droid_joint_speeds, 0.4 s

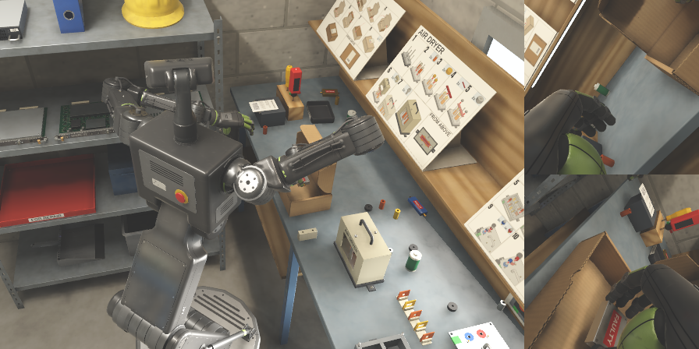R joints -48 138 23 141 20 -41 75, 389 -181 963, 28 -24 -93, 65 76 0, 53, tips 15 15 124, 21 80 125, 4 85 125, -12 76 122, -28 78 109. L joints 72 61 -91 129 20 -38 47, 460 116 971, 44 -11 -89, -59 71 -38, 65, tips 15 -7 124, 21 -87 125, 4 -87 125, -13 -87 122, -27 -89 109. Torso joints 453. Base. Camera -771 -728 2121, 64 38 -67, 55 -84 4

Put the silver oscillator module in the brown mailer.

[-0.09, -0.04, 0.00, -0.08, -0.04, 0.09, 0.00, 0.61, 0.000, 0.000, 0.000, 0.000, 0.000, 0.000, 0.000, 0.000, 0.000, 0.000, 0.000, 0.000, 0.000, 0.000, 0.000, 0.00, 0.00, 0.00, 0.00, 0.00, 0.00, 0.00, 0.32, 0.000, 0.000, 0.000, 0.000, 0.000, 0.000, 0.000, 0.000, 0.000, 0.000, 0.000, 0.000, 0.000, 0.000, 0.000, 0.000, 0.000, 0.000, 0.000]
